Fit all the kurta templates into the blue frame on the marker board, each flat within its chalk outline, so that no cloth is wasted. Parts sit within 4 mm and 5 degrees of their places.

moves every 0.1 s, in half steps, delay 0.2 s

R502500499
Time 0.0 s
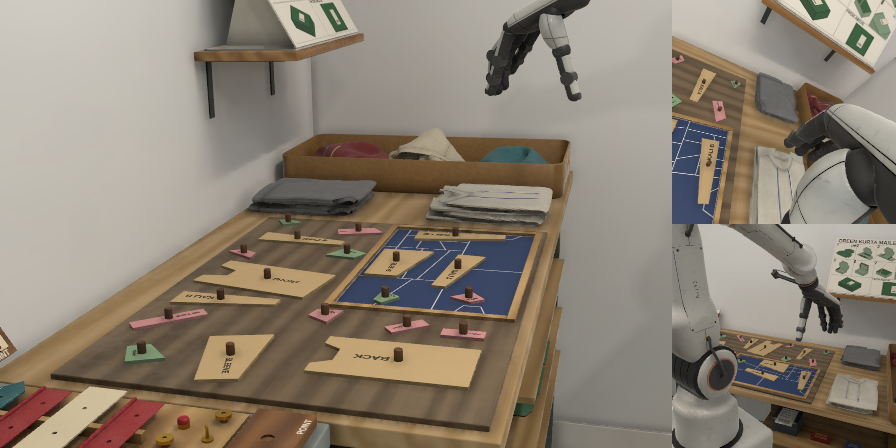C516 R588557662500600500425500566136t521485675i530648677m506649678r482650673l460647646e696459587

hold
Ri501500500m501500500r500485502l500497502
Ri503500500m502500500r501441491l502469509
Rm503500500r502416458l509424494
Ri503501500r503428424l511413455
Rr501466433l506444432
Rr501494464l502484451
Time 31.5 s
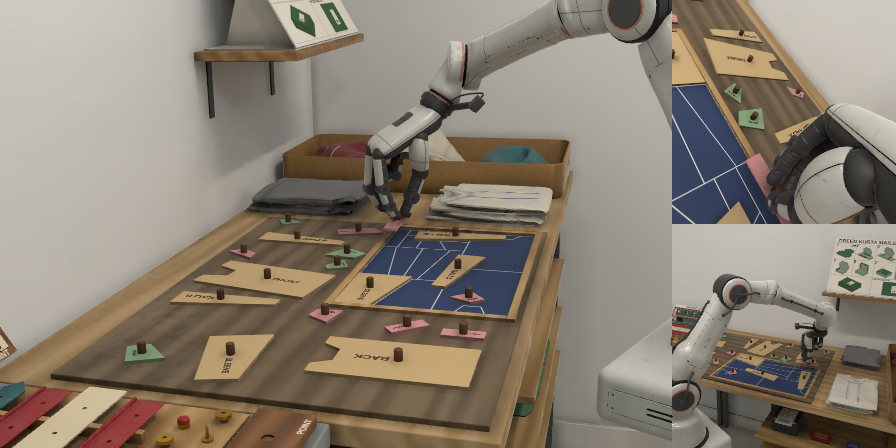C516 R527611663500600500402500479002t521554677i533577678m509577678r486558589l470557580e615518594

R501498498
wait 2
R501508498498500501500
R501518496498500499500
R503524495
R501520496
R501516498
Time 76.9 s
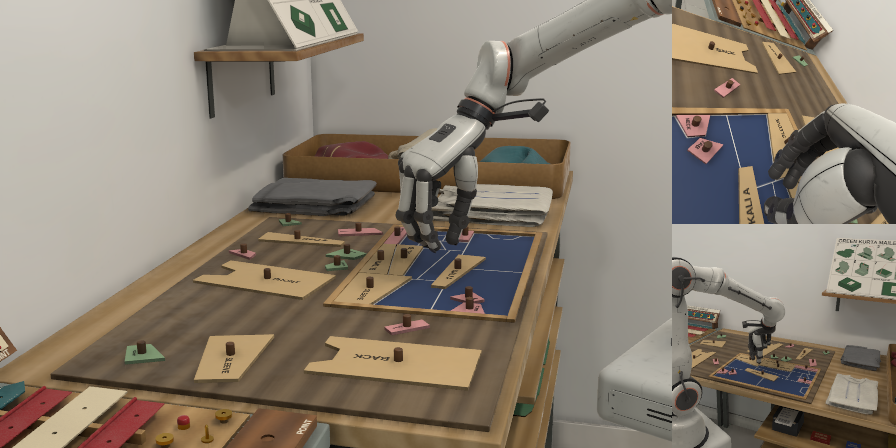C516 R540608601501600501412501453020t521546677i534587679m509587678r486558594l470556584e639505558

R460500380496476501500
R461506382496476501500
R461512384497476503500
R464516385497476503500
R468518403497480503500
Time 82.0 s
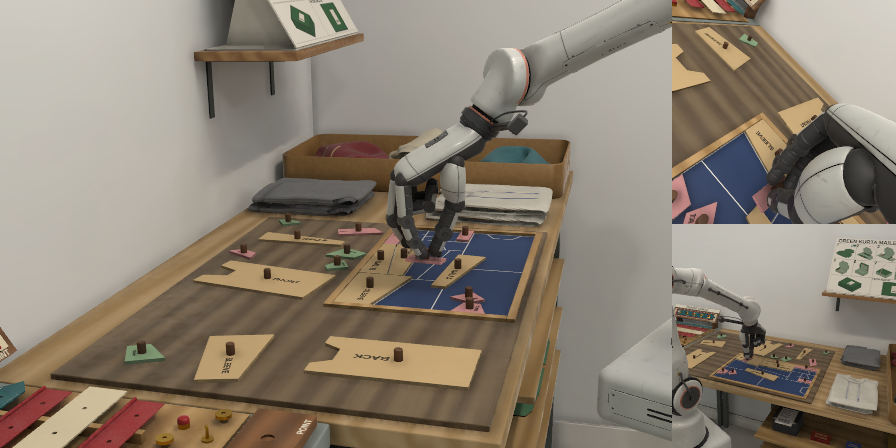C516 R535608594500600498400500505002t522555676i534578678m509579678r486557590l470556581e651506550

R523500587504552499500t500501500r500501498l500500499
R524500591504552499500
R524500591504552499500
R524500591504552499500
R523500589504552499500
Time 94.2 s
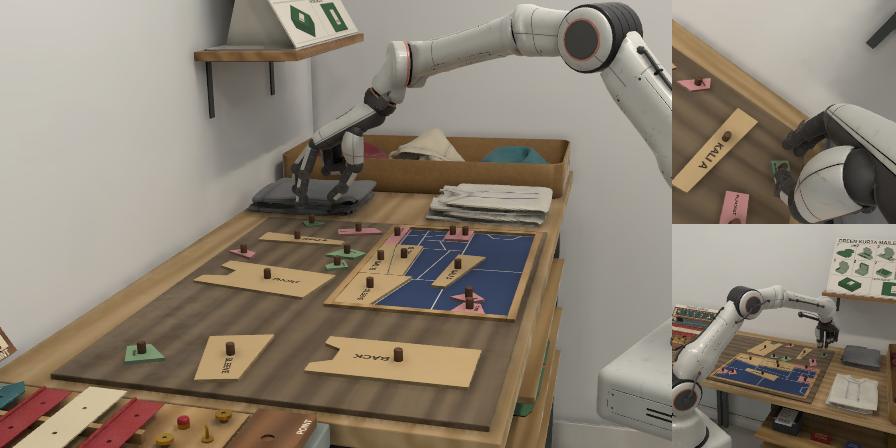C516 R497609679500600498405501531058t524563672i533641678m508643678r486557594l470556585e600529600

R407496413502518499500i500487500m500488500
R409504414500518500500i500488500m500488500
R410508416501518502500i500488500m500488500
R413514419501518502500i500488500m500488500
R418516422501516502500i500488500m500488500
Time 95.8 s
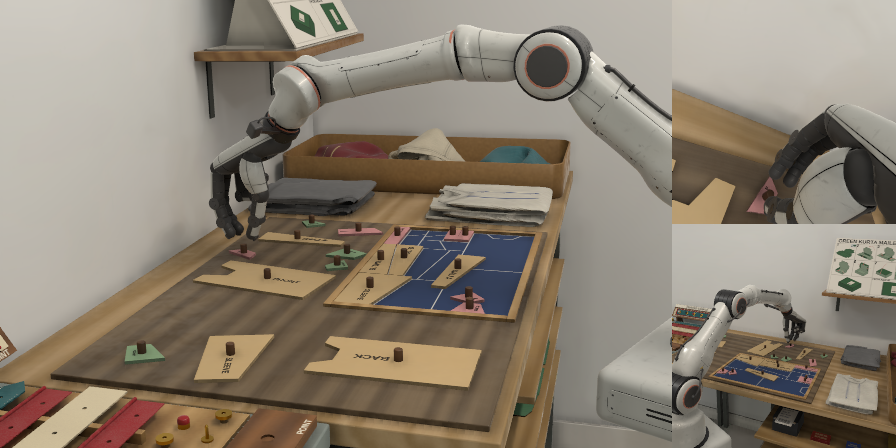C516 R455613641500600500418500558021t522546677i534587678m509589678r486557594l470556585e580536584

Rr500500501l500500501
hold
hold
R502504499
R502512499
R502522499
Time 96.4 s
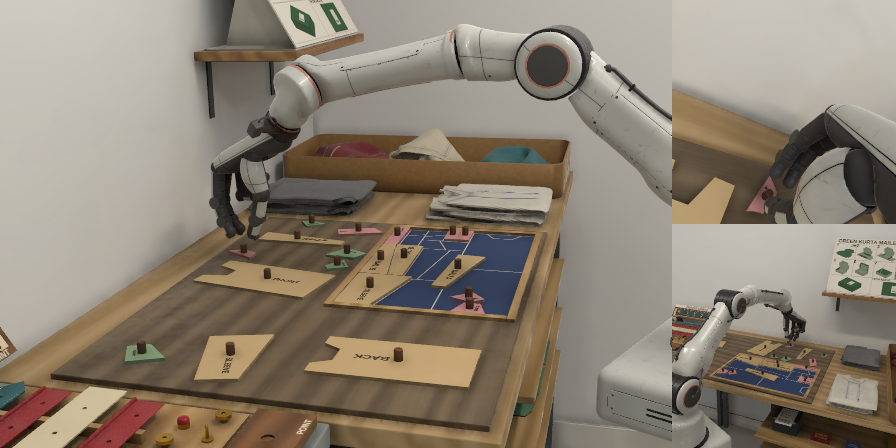C516 R456613641500600500418500558021t522546677i534588678m509588678r486557594l469555585e580536584

R502524501
R502520501
R502512501
R502504499
hold
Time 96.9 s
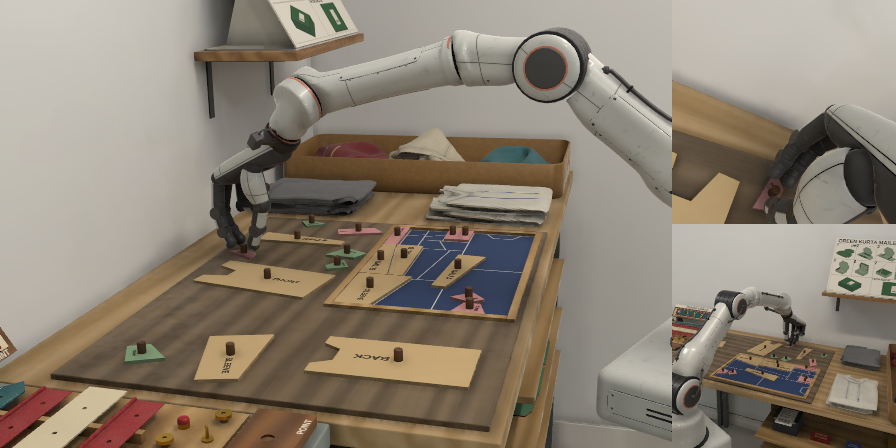C516 R456618641500600500418500558021t522546677i534588678m509588678r486557594l469556585e579537584

hold
hold
Rt500505500i500495500m500495500
hold
Rt500505500i500495500m500495500
Rt500505500i500495500m500495500
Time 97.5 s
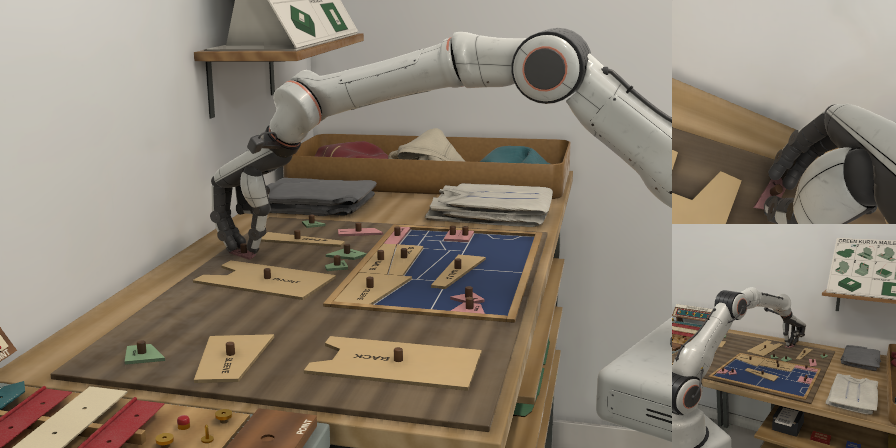C516 R455619641500600500418500558016t522548677i534585678m509585678r486557594l469556585e579537584

Ri500495500m500495500
Rt499504500i500494500m500495500
Rt499505500i500494500m500495500
Rt500501500i500497500m500498500
Rt500503499i499499499m500499499r500500498l501500498
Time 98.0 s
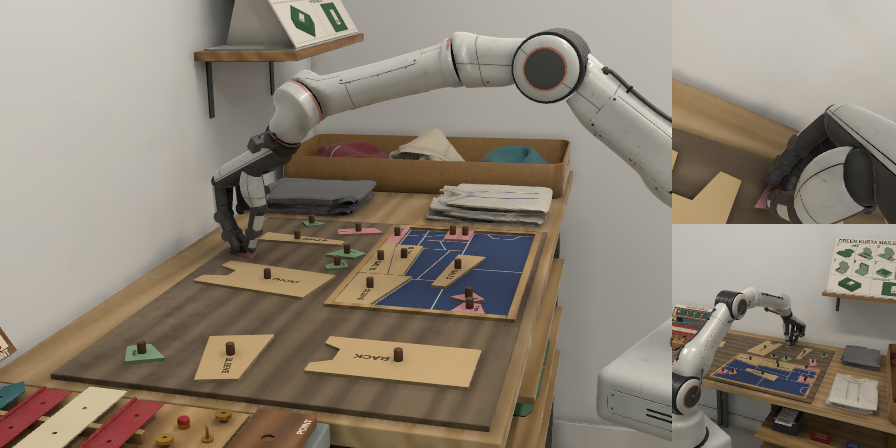C516 R455619641500600500418500558003t521554677i534578679m509578678r486557594l469556585e579537584

Rr500501497l501500497
R504488499r500501496l501501497
R504470499l500501497
R509454502500504500500
R519450503500510500500
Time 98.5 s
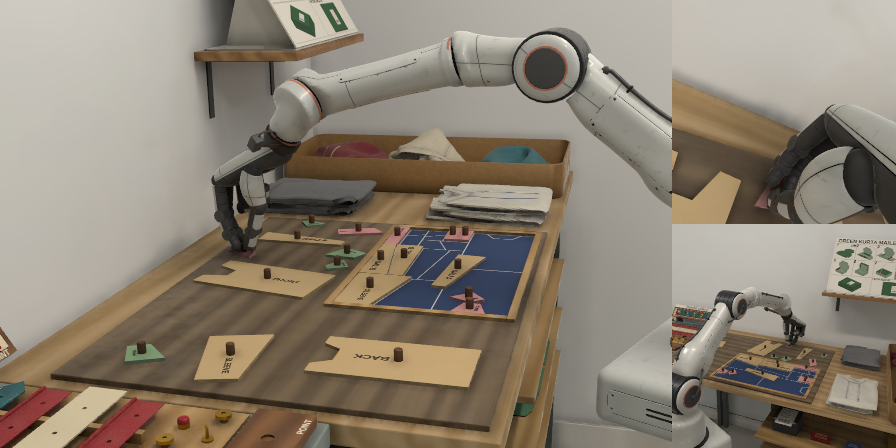C516 R456618641500600500418500558002t521554677i534577678m509578678r486558590l470556582e579537584

R538458504500522500500
R560472507500536500500
R575484511500546500500
R584494511499550498500
R585498511499552498500
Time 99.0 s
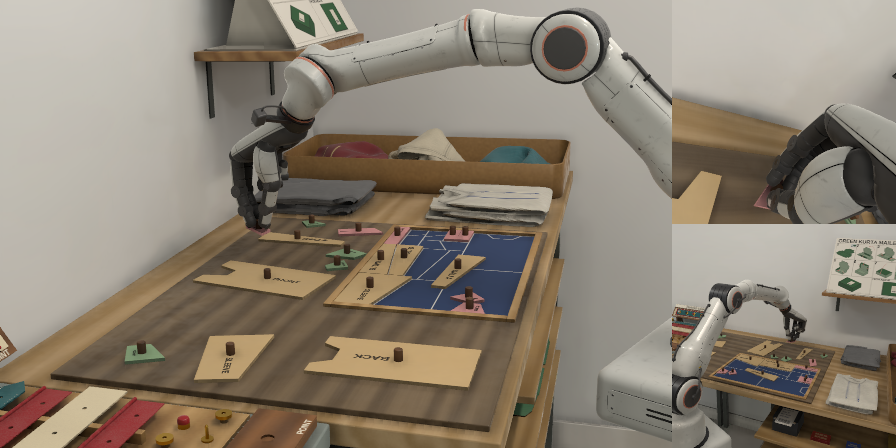C516 R465608642499600500432500573002t521554677i534578678m509578678r486558589l470557580e585530581

R585500511501552498500
R584498511501552496500
R584500511499552496500
R584500511499552496500
R585500511501552496500
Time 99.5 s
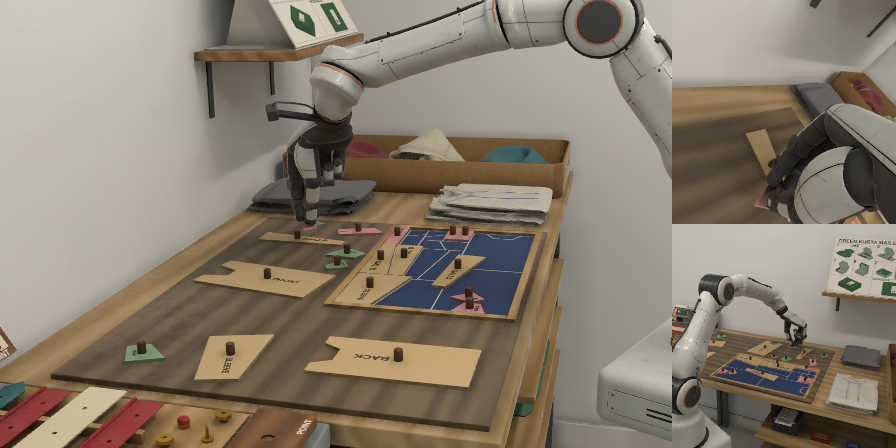C516 R487607646498600500474500597002t521554677i534578678m509578678r486558589l470557580e595521576

R583500509501552496500
R584500511499552496500
R586500513499552496500
R585500511499552496500
R585502511499554496500
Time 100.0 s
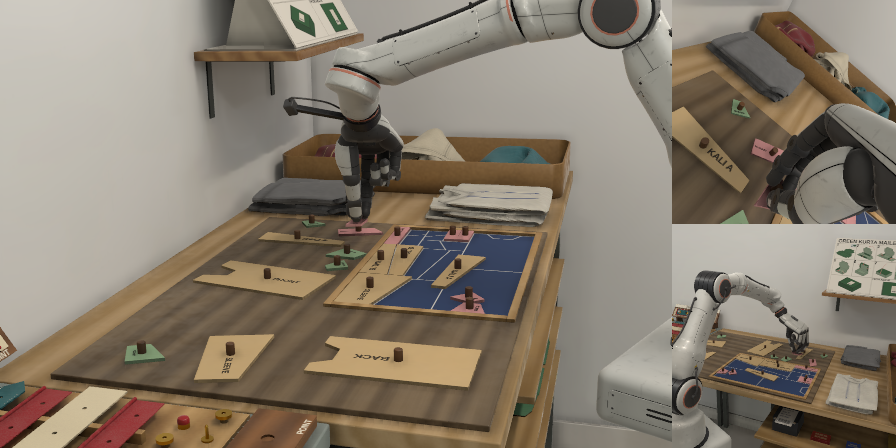C516 R509607649498600500522500598002t521554677i534578678m509578678r486558589l470557580e600518574

R584500511497552497500
R584500511497552497500
R586500513499554498500
R585502511499552498500
R585500511497552497500
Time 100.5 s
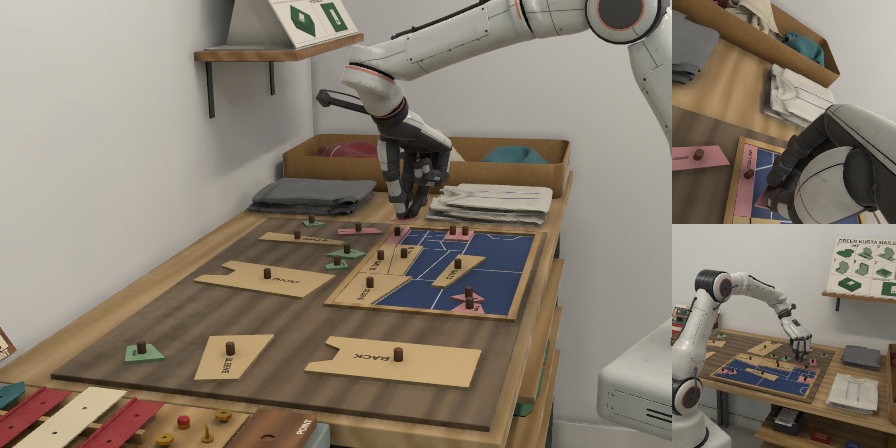C516 R531607652499600500565501576002t521554677i534578678m509578678r486558589l470557580e603517576

R584500511497552497500
R584500513499554496500
R584502511499552498500
R584506511498552499500
R584510511498552499500
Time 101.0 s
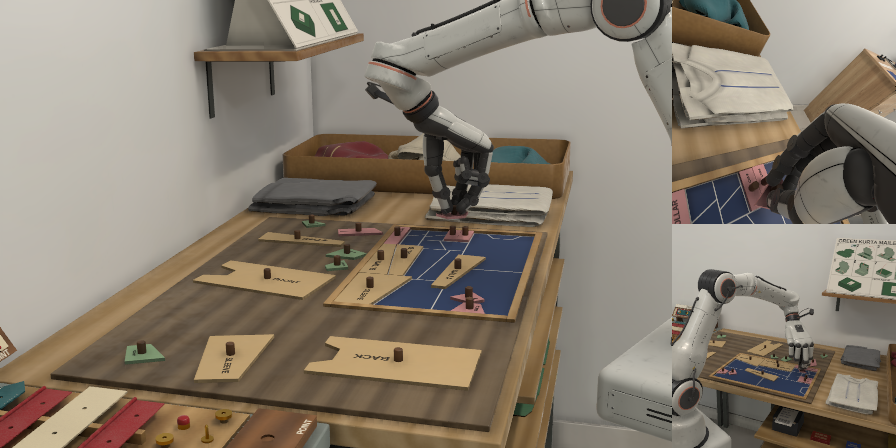C516 R553607656499600501593501536002t521554677i534578678m509578678r486558589l470557580e606516580

R582514512497550497500
R568514507498542499500
R549512504499530498500t501502499r500500499
R527508501499516498500
hold
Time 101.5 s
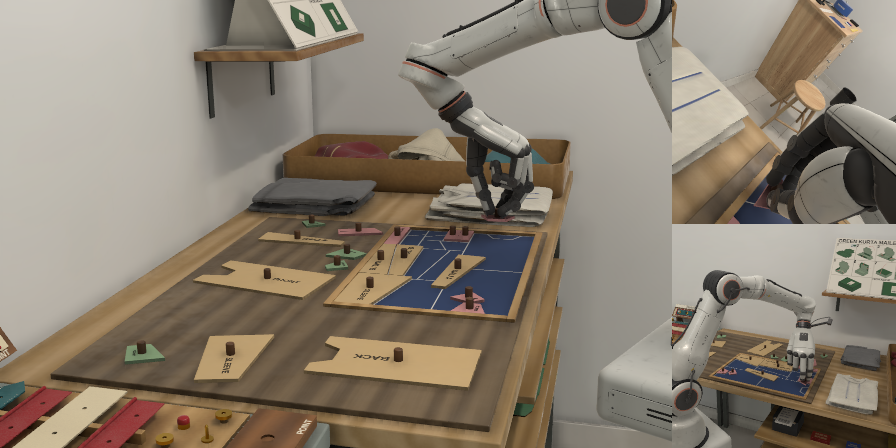C516 R573610659499600500600501494002t521554677i534578678m509578678r486558589l470557580e611516585

hold
R502498499499500498500
hold
hold
R499508498501496498500
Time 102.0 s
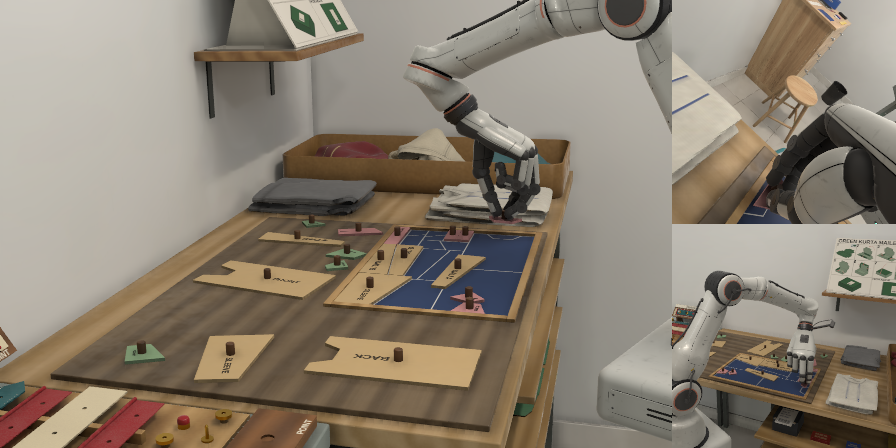C516 R575611659500600500599500489002t522554676i534578678m509578678r486558589l470557580e611516587

R497516497501492496500
R499520496501492496500
R501520498501496498500
R501518498
R500512500
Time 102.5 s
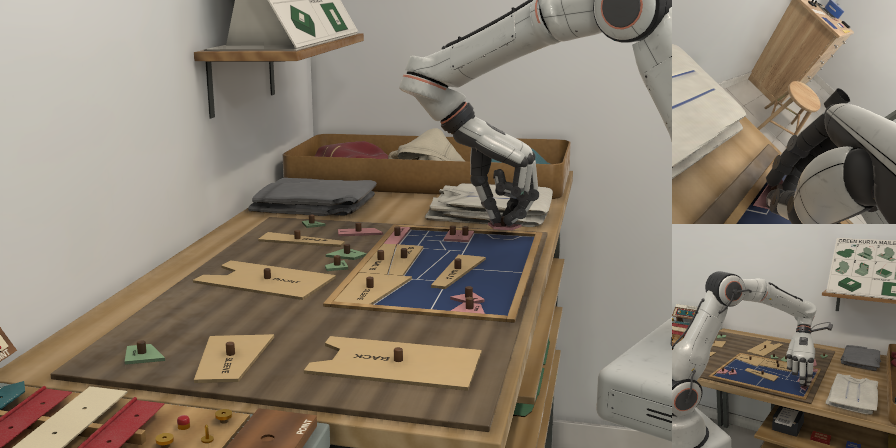C516 R575615658503600500600497494002t522554676i534578678m509578678r486558589l470557580e610517587

R502508499
R502506499
R502504501
R502502501
R502502499
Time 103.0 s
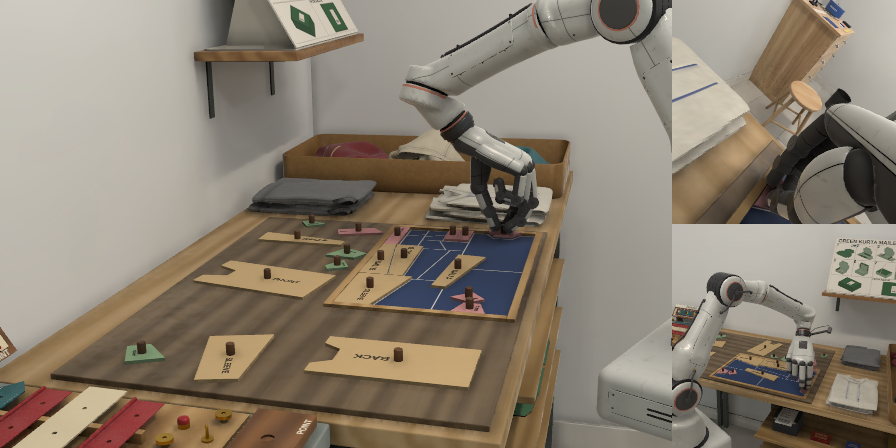C516 R575618658503600501600497494002t522554676i534578678m509578678r486558589l470557580e609518587

R502502499
R502502499
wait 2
R502498499
R502496499
R502496499
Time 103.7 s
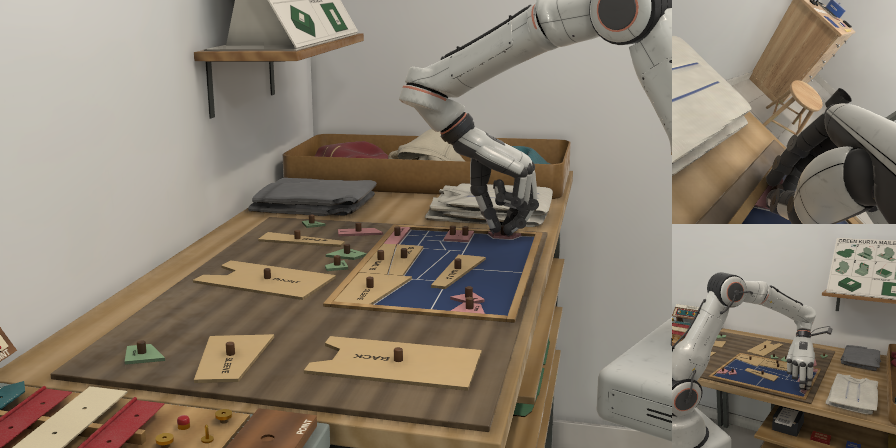C516 R575619659503600501600497494002t522554676i533577678m509578678r486558589l470557580e609518588

hold
R502500499
R502502499
hold
hold
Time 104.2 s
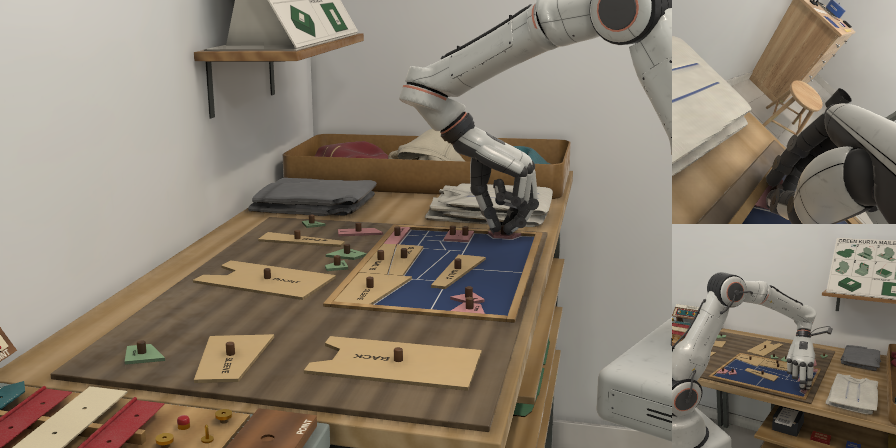C516 R575619659503600501600497494002t522554676i533577678m509578678r486558589l470557580e609518588

R502498499
R502496499500498500500
hold
hold
R502500499
R502502499
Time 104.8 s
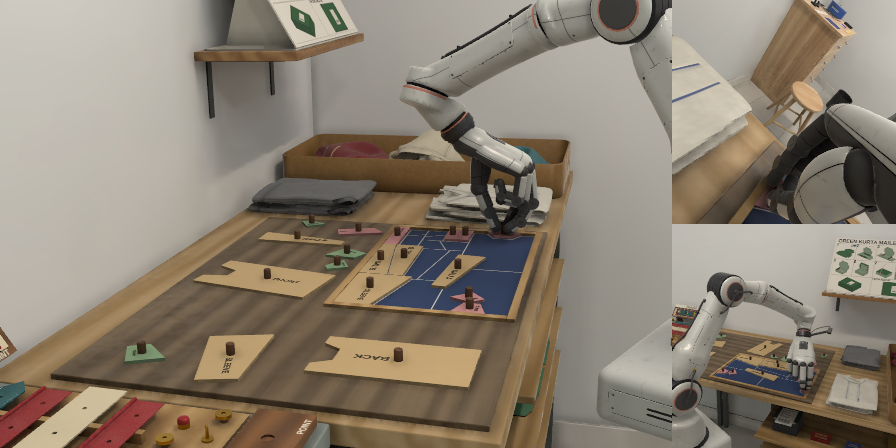C516 R575619659503600501600497495002t522554676i534577678m509578678r486558589l470557580e609518588

hold
R502500499500498500500
hold
hold
Rt500501500i500499500
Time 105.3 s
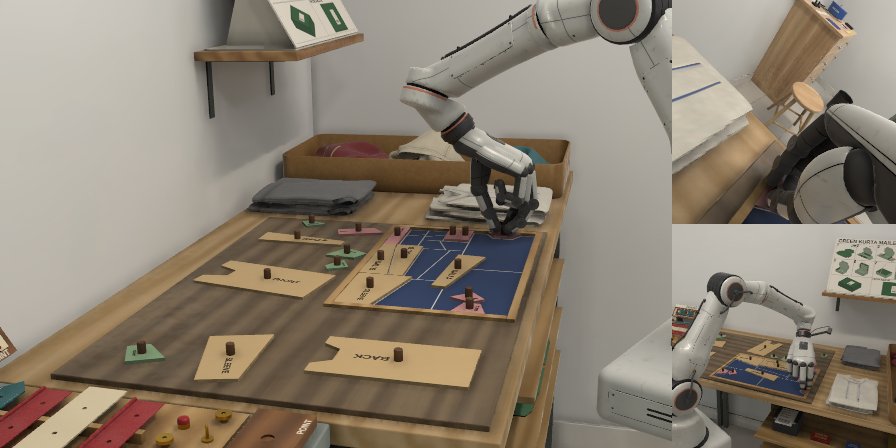C516 R575619659503600501600497496002t522554676i533577678m509578678r486558589l470557580e609518588

Rt499500500i500499500m500499500
Rt500499500i500501500m500501500
Rt500498500i500502500m500502500
Rt500498500i500503500m500503500
Rt500497500i500504500m500504500
Rt500492500i500508500m500509500r500500502l500500502
Rt500490500m500507500r500500503
Rt500491500l500500502
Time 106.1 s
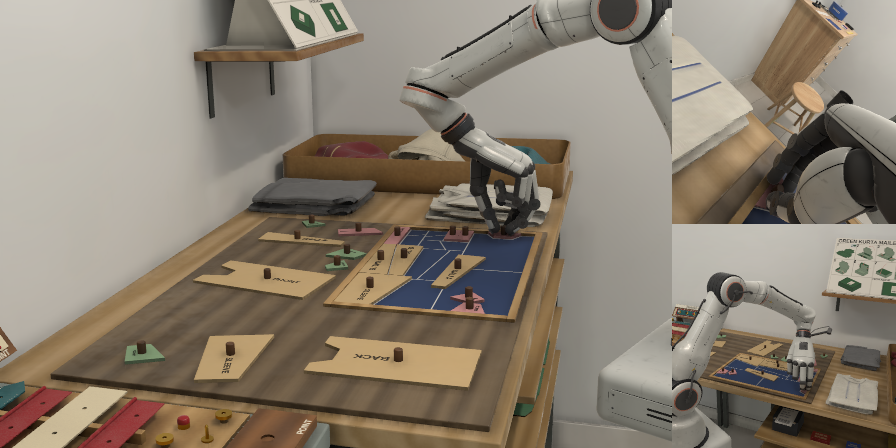C516 R575619659503600501600497496008t522551676i534581678m509581678r486558589l470557580e609518588

Rt500498500r500500503l500500502
R501496498t500502500
R501494498t500503500l501499501
R502490499l501499501
R502486499
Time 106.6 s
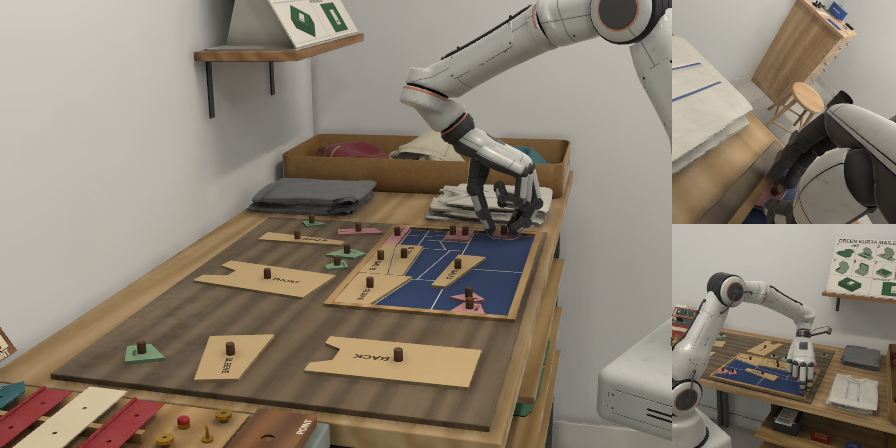C516 R575619659503600501600497496022t522544676i534587678m509587678r486558593l469556584e609518588

R502478499
R502470499
R498464492500498500500
R494462477501492502500
R484466448499478502500
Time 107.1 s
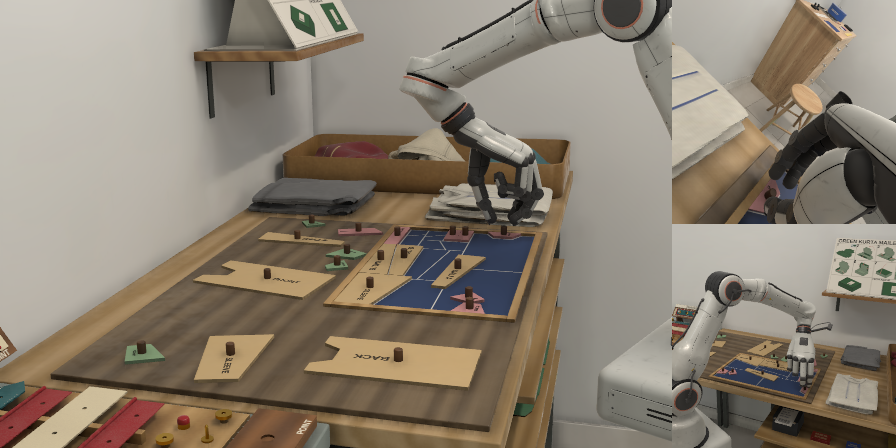C516 R575613659503600501600497496020t522545676i534587678m509587678r486557593l470555584e610517587

R476478415499464502500
R467490391499456502500
R463496383499452502500
R463498383499452502500
R464498385498452501500
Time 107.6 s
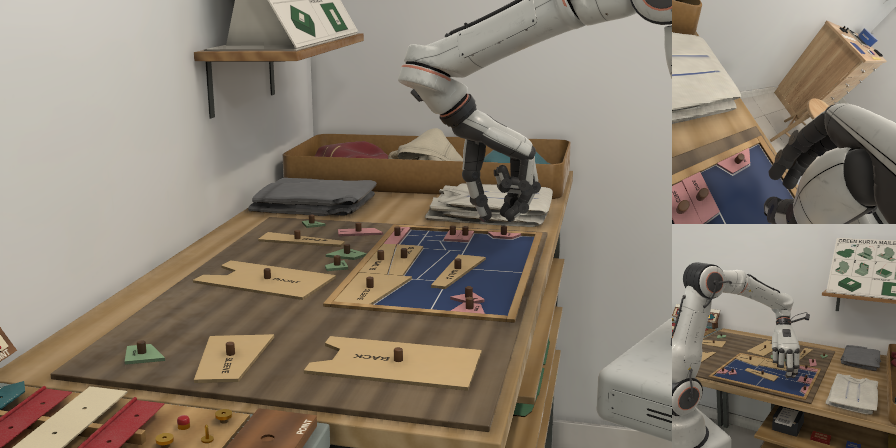C516 R568608639501600501597499525020t522545676i534587678m509587678r486557593l470555584e617510573

R463498382498450501500
R463498382498450501500
R463502382498452501500
R461506384496452501500
R462512386496452501500
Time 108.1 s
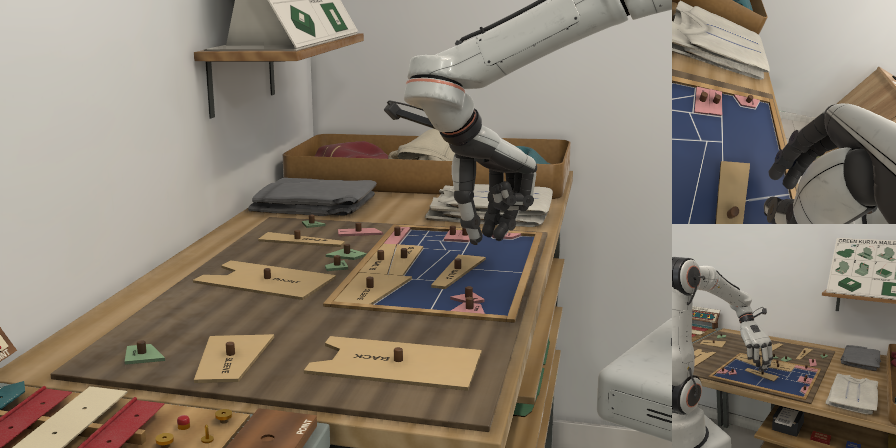C516 R558607607501600502575498566020t522545676i534587678m509587678r486557593l470555584e629506559

R465516389496454501500
R469518407496460501500
R480514439496474501500
R489508468496486501500
R497504488
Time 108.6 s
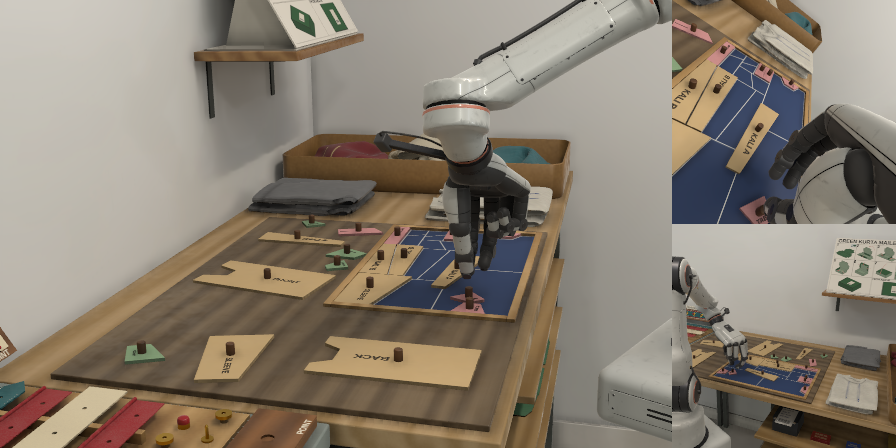C516 R549611579501600502543498590020t522545676i534587678m509587678r486557593l470555584e634505555

hold
R501498502
hold
R501502502
R501510502
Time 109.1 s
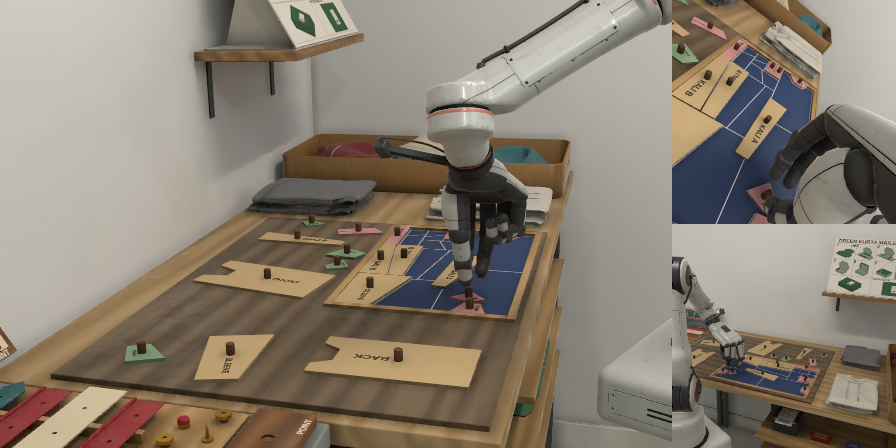C516 R548612576500600500540499592020t522545676i534587678m509587678r486557593l470555584e633505555

R501518502
R501524502
R500524500
R500516500
R502508499
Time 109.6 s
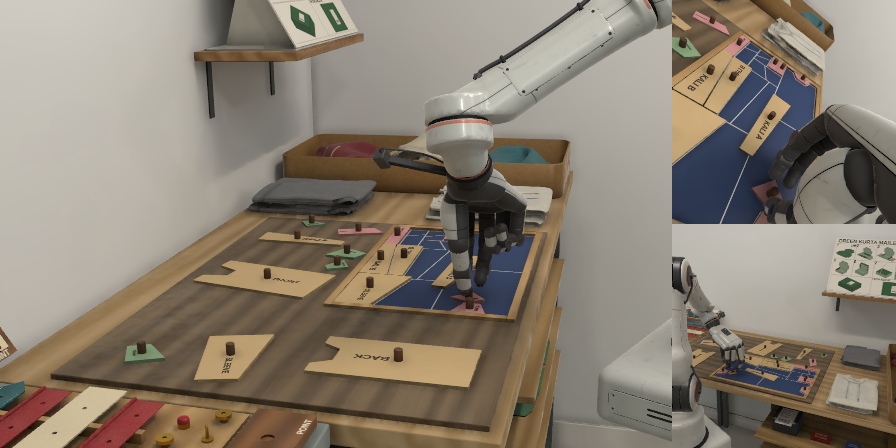C516 R548617576501600500540499592020t522545676i534587678m509587678r486557593l470555584e632506554

R502502501
hold
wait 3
R501500502
hold
R500500500
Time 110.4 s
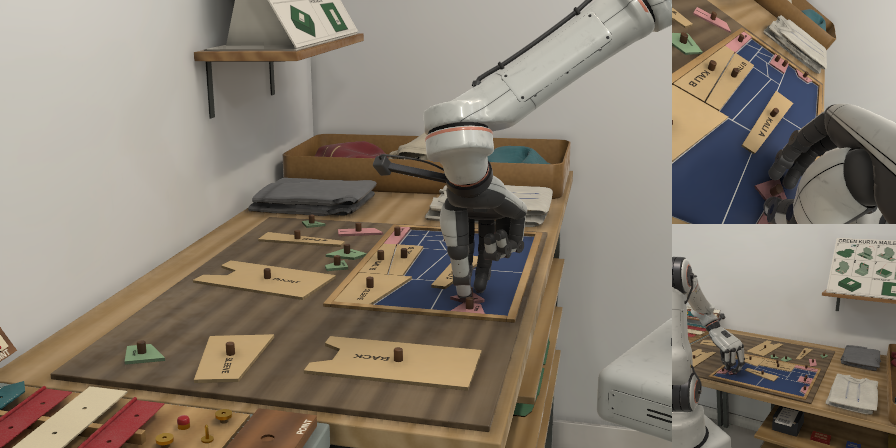C516 R548618576500600500540500592020t522545676i534587678m509587678r486557593l470555584e630506554

hold
hold
Rt500502500i500497500m500498500
Rt500504500i500494500m500495500
Rt500504500
Rt500504500i500494500m500495500
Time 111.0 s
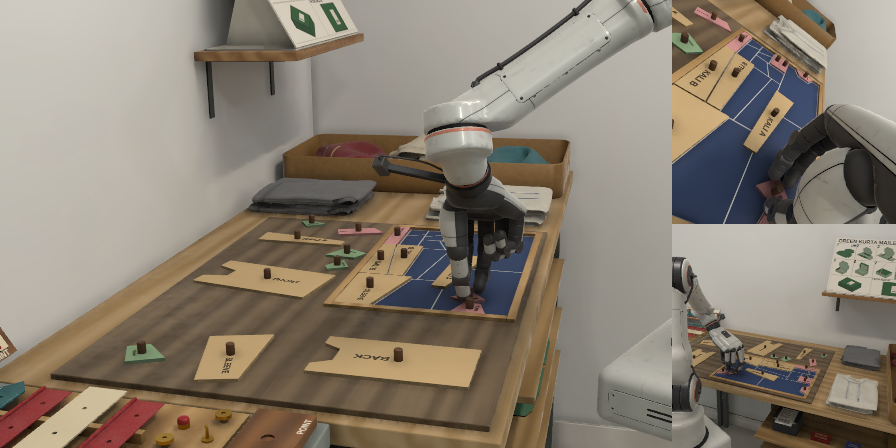C516 R548619576500600500540500592020t522546676i534587678m509587678r486557593l470555584e630506554

Rt500504500i500494500m500495500
Rt500504500i500494500m500495500
Rt500504500i500494499m500495500
Rt499504500m500495500
Rt500501499i500498499m500499499
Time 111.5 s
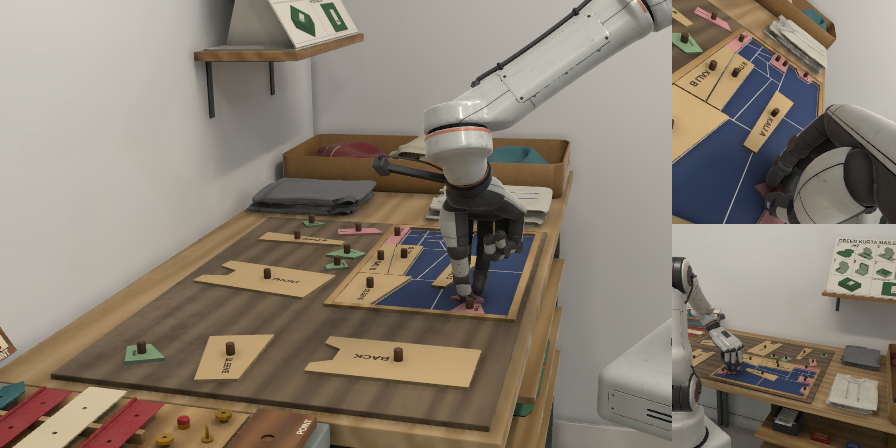C516 R548619576500600500540500592005t522552677i534577679m509579678r486557593l470555584e630506554

Rt500502499r500500498l500500498
R502496501r500500497l500501497
R502482501t500503499r500500496
R501466504m500499500l501500498
R500456516500496500500
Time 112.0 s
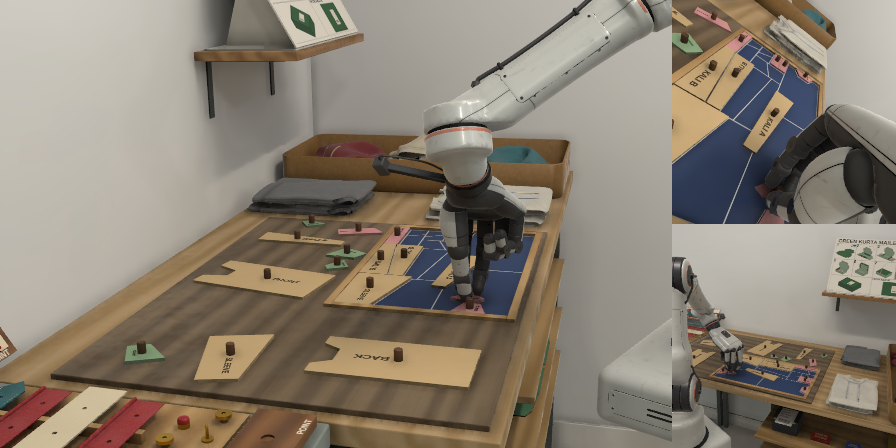C516 R548618576500600500540500592002t522553676i534575678m509578678r486557592l470556583e630506554

R498456533500490500500
R494468566500482500500
R489482594500476500500
R488492613501472502500
R489496617502470501500
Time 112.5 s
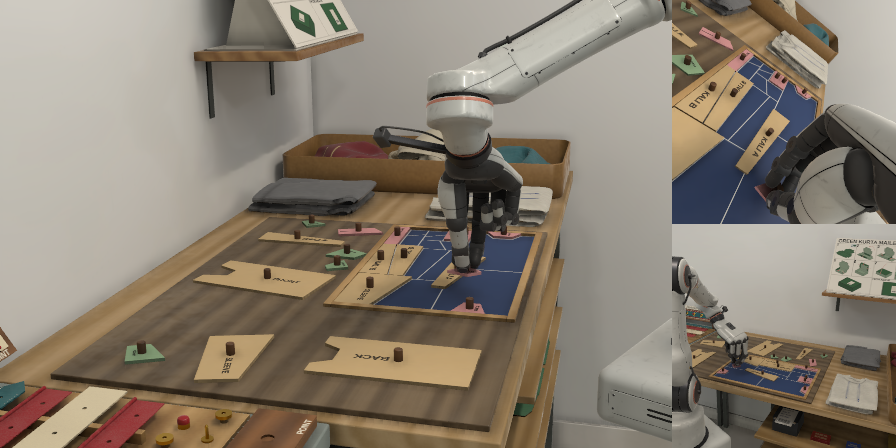C516 R547609583500600500533500594002t522553676i534575678m509578678r486557589l470556581e637505555

R489498617502468501500
R488498613502468501500
R489498617505470503500
R488498613505470503500
R487500615505470503500
